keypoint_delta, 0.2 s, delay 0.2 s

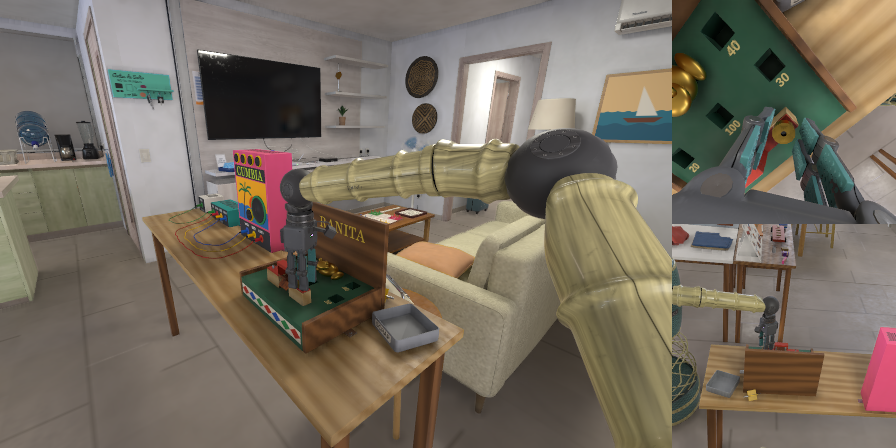R -84 363 692, 0 100 -1, -34 -1 -94, 36. Base. Camera 431, 0 30 95, 100 0 0

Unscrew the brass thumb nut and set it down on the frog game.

R500500499492499479508500522 B500500500
